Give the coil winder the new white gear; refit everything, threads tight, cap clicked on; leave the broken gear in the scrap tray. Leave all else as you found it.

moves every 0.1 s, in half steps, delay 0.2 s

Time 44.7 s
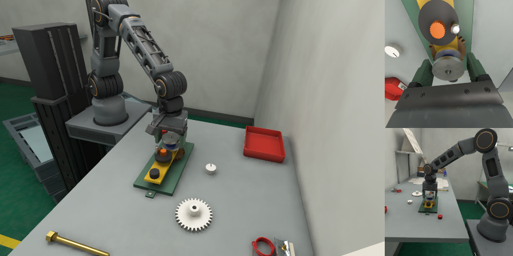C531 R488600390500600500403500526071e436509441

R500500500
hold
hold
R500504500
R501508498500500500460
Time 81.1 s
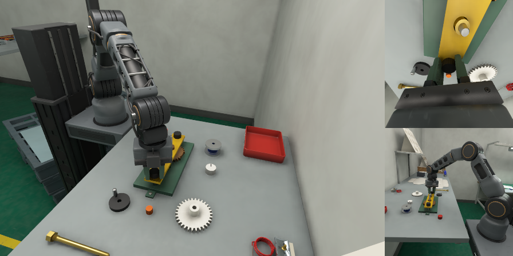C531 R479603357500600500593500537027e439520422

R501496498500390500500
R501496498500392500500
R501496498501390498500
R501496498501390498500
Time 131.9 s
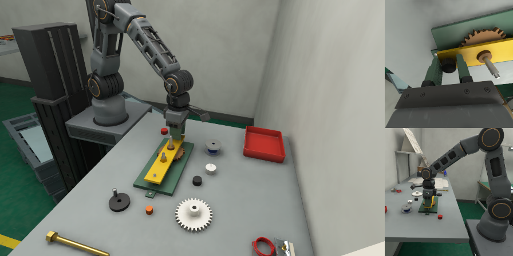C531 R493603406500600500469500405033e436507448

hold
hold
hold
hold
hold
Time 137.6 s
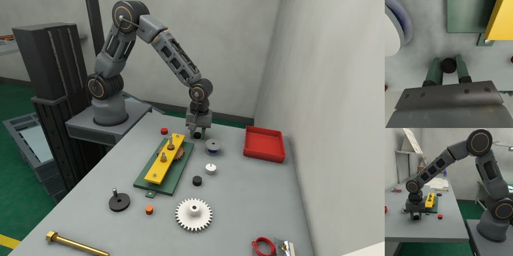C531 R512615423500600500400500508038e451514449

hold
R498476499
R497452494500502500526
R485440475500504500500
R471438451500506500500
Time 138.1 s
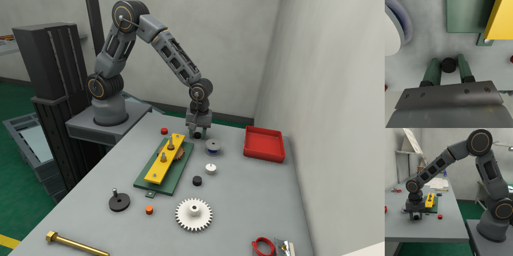C531 R512613423500600500400500507038e450513449

R460442435500508500500
R454450429500510500500
R453454426499510502500
R454456424499510502500
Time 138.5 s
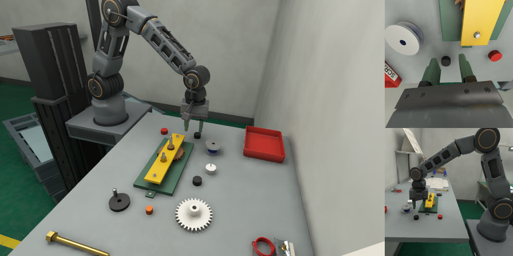C531 R505599412501600500401500513050e440508448

R453462422500510500500
R452474421500510500500
R452502423499510502500
R458532433499508502500
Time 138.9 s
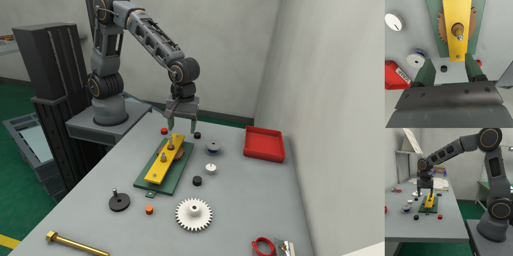C531 R494590395501600500402501521064e435508444

R472556453500506500500
R485566475
R493558491
R498540499
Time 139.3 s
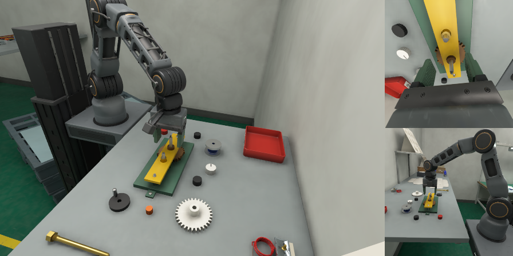C531 R486598382500600501403500526064e437511437

R500520500
hold
hold
hold
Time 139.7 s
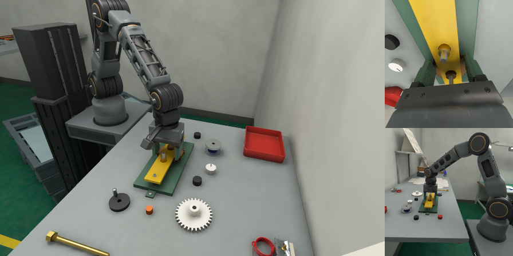C531 R486605382500600500403500526064e438512435

R500502500
R501506498500500500460
R499506497500500500460
R499502497500500500460
R500500500
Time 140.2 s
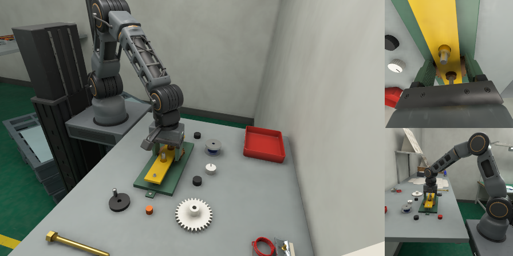C531 R486606381500600500403500526064e439512435

R502500501500500500460
R500500500500500500460
R500500500500500500490
R500500500500500500490
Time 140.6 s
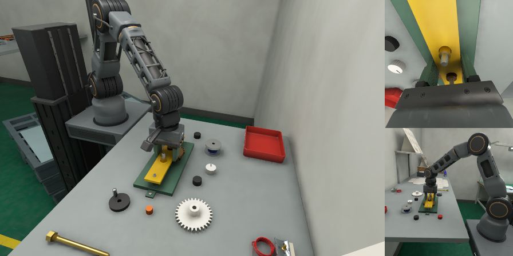C531 R486606381500600500403500526048e439512435

R500500500500500500490
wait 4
R500474500
R500448500
R500428500
R497424501
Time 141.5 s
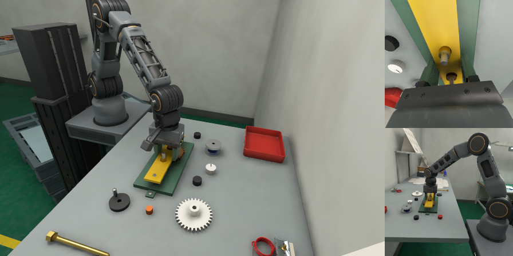C531 R486603381500600500403500526047e437511437

R474442508
R450468515
R435504520
R430538521
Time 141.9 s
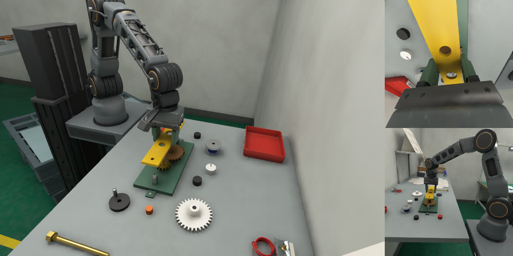C531 R482589382500600500403500526047e430507443

R431554522
R431558522
R432556520
R435556520
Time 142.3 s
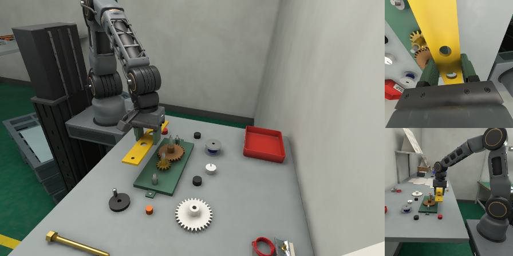C531 R467598387501600500403501526047e425505446

R451552516
R468548511
R485538505
R496528502
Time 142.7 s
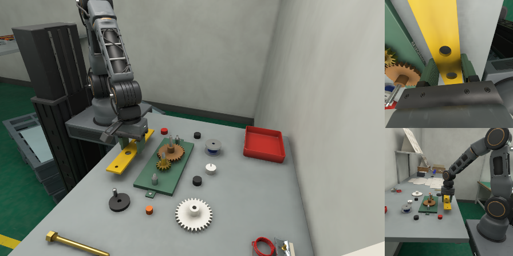C531 R455610391500600500403500526047e423505445

R499514502
hold
R500500500
hold
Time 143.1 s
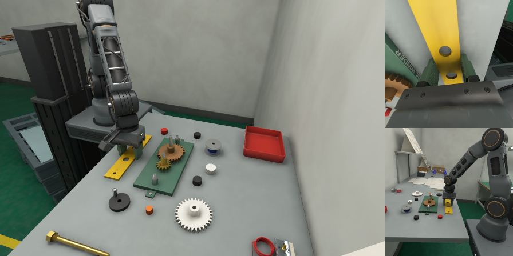C531 R453615392500600500403500526048e424506443

R501502498500500500510
hold
hold
hold
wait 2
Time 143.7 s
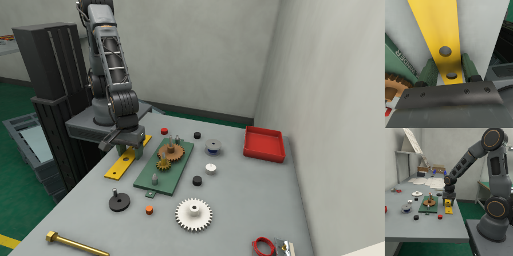C531 R453616391500600500403500526057e425506443

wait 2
R504478500502504501500
R509458501503510499485
R516458500505520499500
R523470500508530498500
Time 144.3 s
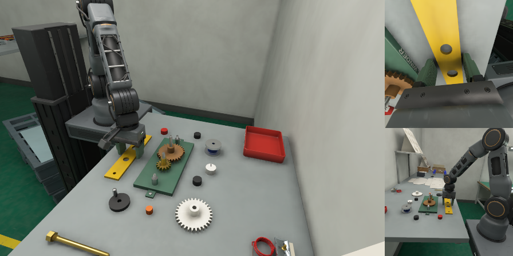C531 R454611391500600501404500530058e423505445

R526482499509534496500
R528488500508536495500
R528490500508536495500
R528490500508534495500
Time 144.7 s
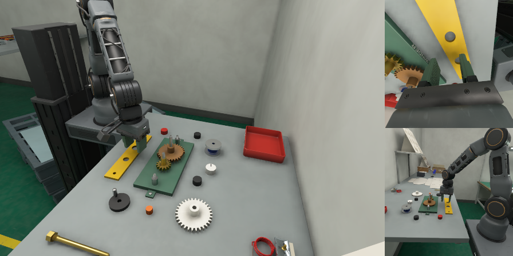C531 R460606391504600506415500552042e424505445

R527490497508534495500
R528490500507534492500
R528490500507534492500
R529490498505534491500
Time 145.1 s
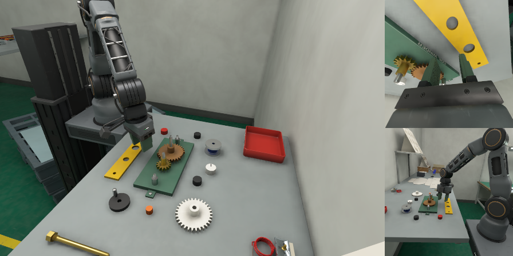C531 R466604391511599510431500573042e425505444

R529492498505534491500
R527490497504534493500
R527490497504534493500
R529490498503536490500
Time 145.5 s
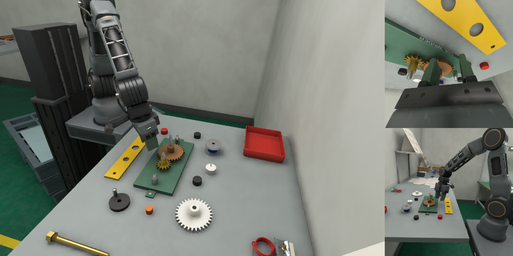C531 R472602391519598510453500588042e425505444

R529490498503536490500
R527490497503534490500
R528490496502534489500
R528490496501534491500
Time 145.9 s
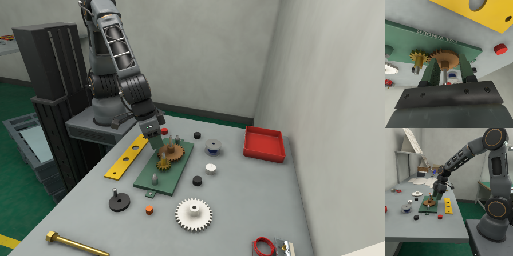C531 R478600391527596507475500597042e425505445

R527490497501534491500
R528490496499534490500
R528492496499534490500
R527496497499534490500
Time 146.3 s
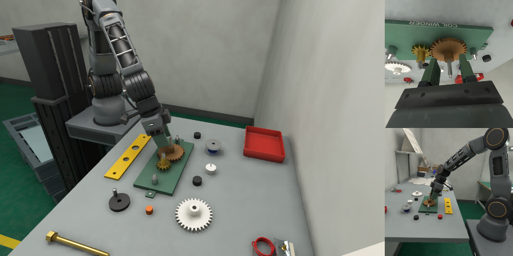C531 R485597390536593498505500600042e425505447

R523510497498530492500
R518524497499526495500
R513534498499516497500
R505534499
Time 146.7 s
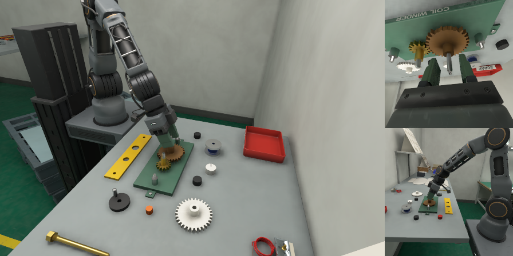C531 R490599389540591489528500596042e427505447

R500522500
hold
hold
hold
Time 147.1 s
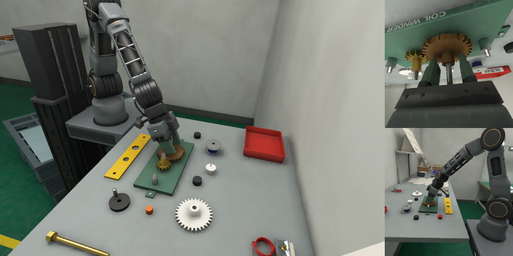C531 R490604389540591487530500595042e429506445

R500504500
R499508502500500500460
R499506502500500500460
R500502500500500500460
hold
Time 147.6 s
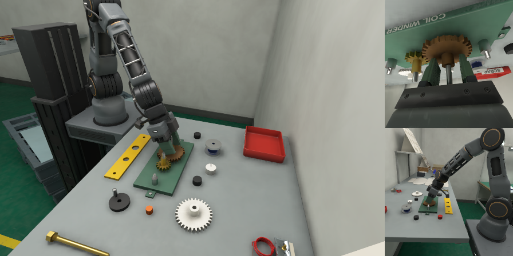C531 R490605389540591487530500595042e429506445

R500500500500500500466
hold
hold
hold
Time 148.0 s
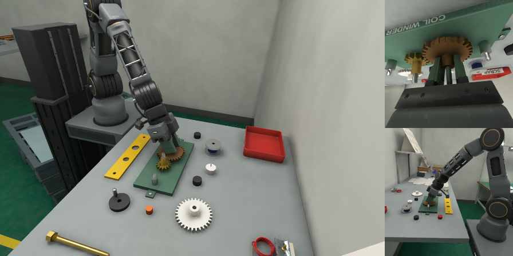C531 R490605389540591488530500595023e429506445

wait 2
R500476500
R500452500
R500436500
R501430498
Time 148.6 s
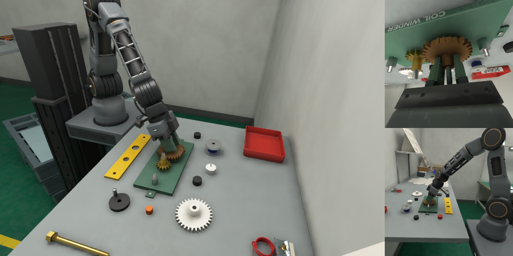C531 R490600389540591487530500595023e427505447

R501428498
R506432501
R536452510
R570476518
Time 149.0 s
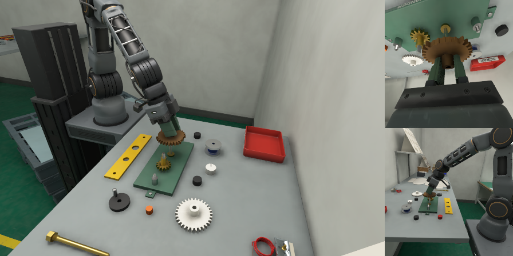C531 R491585389540591488530500595023e422503453

R593498522
R599510526499500497500
R600516527
R602516528
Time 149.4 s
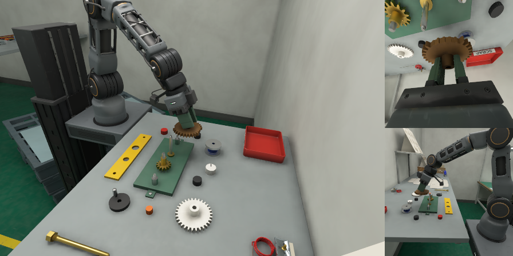C531 R509583394540591487530500595023e430505450

R602516528
R602516528
R600516527
R600518527
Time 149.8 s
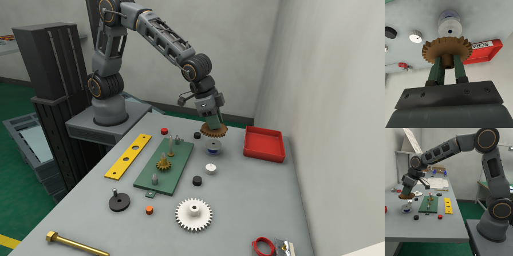C531 R531586399540591487530500595023e444511446

R600516527
R603516526
R600516527
R600518527
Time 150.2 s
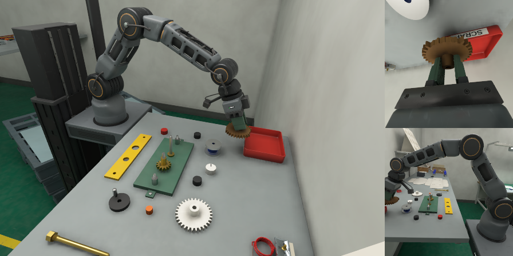C531 R551589405540591488530500595023e456518444

R600518527
R595520524
R569526517
R539530509
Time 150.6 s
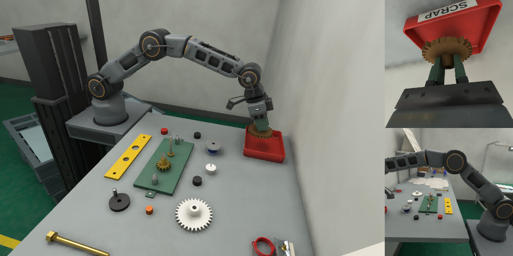C531 R573593410540591488530500595023e472533444

R517518503
hold
hold
hold
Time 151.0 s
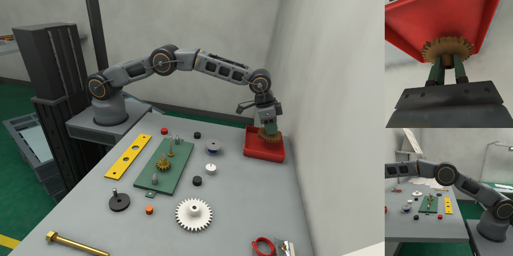C531 R581598412540591488530500595023e480546444

R498518499
R498536499
R500544500
R500542500
R500536500
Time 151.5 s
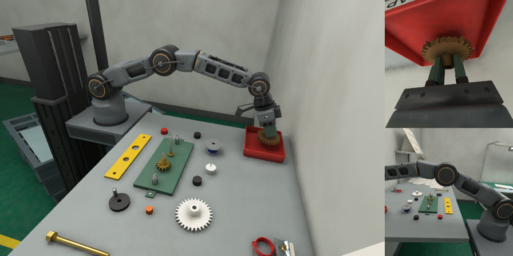C531 R581603412541591488530500595023e481547443

R500524500
R497512501
hold
R500506500
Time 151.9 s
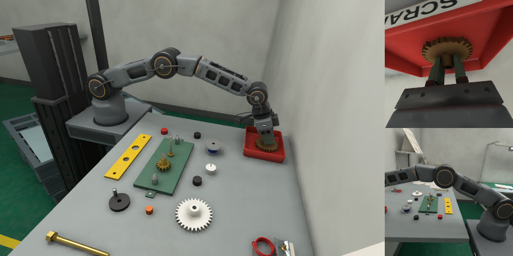C531 R581609412541591488530500595023e481549443

hold
hold
R500504500
R500500500499500502511
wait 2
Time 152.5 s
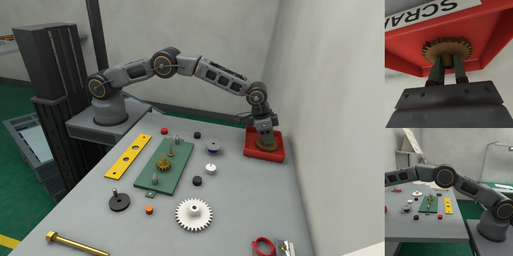C531 R580609412540591487530500595023e481549443

hold
hold
hold
hold
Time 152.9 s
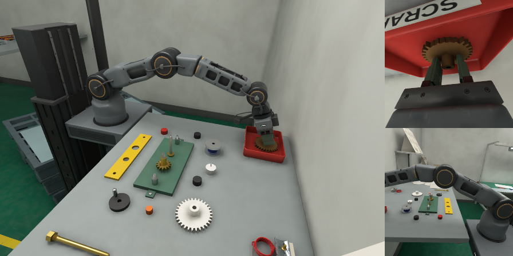C531 R580609412540591487530500595034e481549443

hold
R500478500
R498458496500500500510
R477450475500506500500
R455458450501512503500
R438474431502516504500
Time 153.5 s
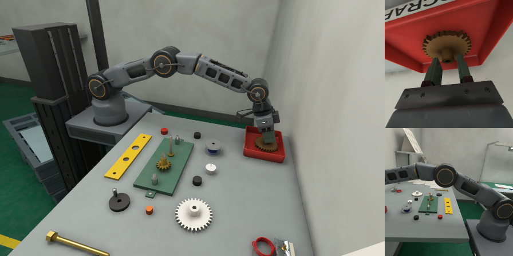C531 R580603411540591487531500595034e479545443

R431492424502518504500
R427498420501518505500
R426498421501518505500
R426500421501518505500
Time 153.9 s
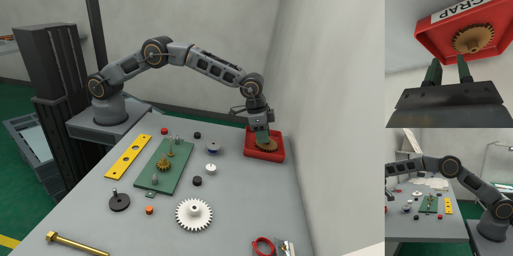C531 R568599398537592484541500591034e473538439

R426500421502518504500
R426500421504518505500
R426500421503520506500
R428498421501520505500
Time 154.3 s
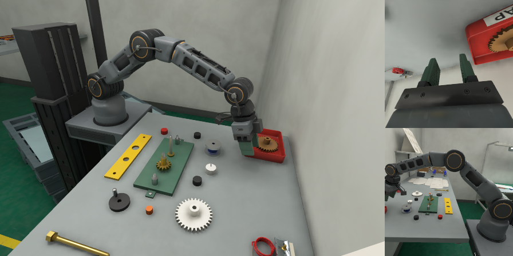C531 R549598379530593481554500584044e464531431

R427498422502518504500
R426500421504518505500
R426500421504518505500
R427500422502518504500
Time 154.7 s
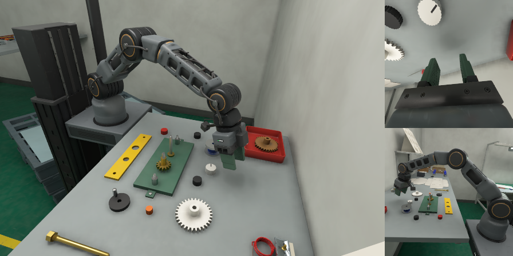C531 R533598362524595479566500575044e458531424

R427500422502518504500
R427500422502518504500
R433504428502518504500
R451516450503514502500
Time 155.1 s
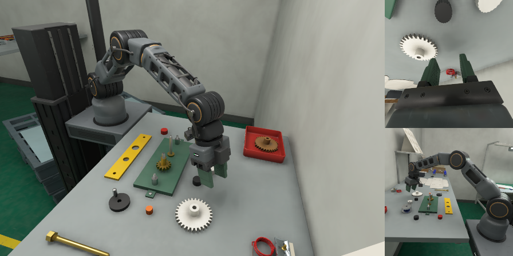C531 R516598344519596479575500566044e453533416

R472526472502508501500
R490520489
R498506496
hold
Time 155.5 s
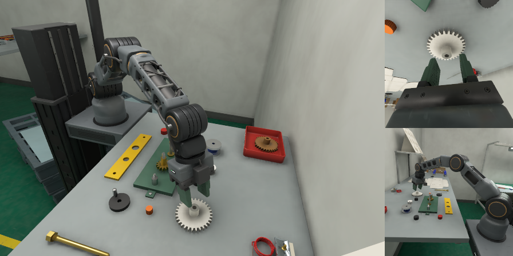C531 R507602335515597479581500559044e451537412

hold
R503518495
R506538490
R507540488
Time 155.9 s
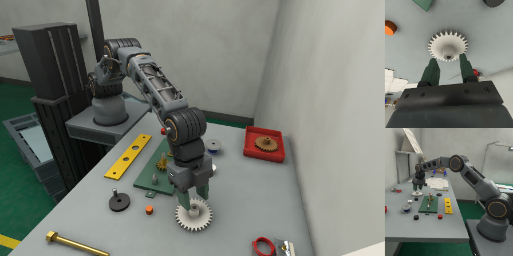C531 R507604334515597479581500559044e451538411

R504530493
R504516498
hold
R500500500
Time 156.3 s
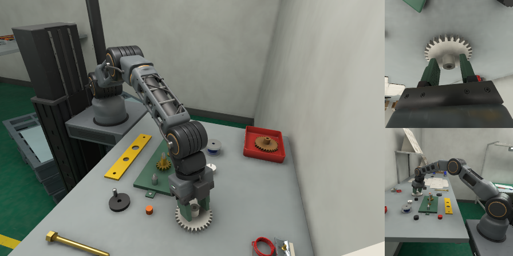C531 R508611332515597479581500559044e453542409

R499500502500500500460
R500500500500500500460
R500498500500500500460
hold
